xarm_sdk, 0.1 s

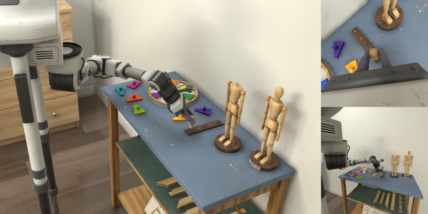R 731 -19 69, 62 -15 -77, -23 -97 0, 29. Base. Camera 280 -1339 993, 20 82 -53, 98 -21 4
arm.set_servo_cartesian([730.8, -18.6, 69.0, 179.9, -39.7, -13.3])
arm.set_gripper_position(225)
base.move(0.0, 0.0, 0.0)

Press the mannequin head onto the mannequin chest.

arm.set_servo_cartesian([736.0, -27.4, 102.0, 181.1, -38.8, -14.6])
arm.set_gripper_position(1)
base.move(-0.1, -0.1, 0.0)
